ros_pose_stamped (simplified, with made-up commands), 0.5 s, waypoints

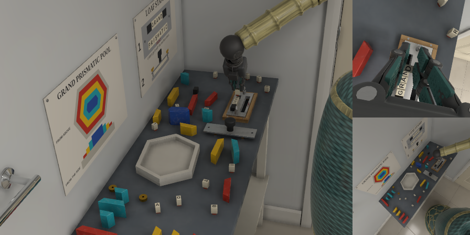R 707 -298 936, 20 -46 -87, -91 -42 0, 17. Base. Camera -259 1017 1791, 60 -60 -52, -73 -68 -5
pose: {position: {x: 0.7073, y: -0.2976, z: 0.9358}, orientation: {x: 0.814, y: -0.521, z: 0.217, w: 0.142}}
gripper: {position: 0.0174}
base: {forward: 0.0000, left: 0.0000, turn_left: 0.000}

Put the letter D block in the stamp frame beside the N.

pose: {position: {x: 0.7094, y: -0.3013, z: 0.9318}, orientation: {x: 0.816, y: -0.518, z: 0.216, w: 0.139}}
gripper: {position: 0.0134}
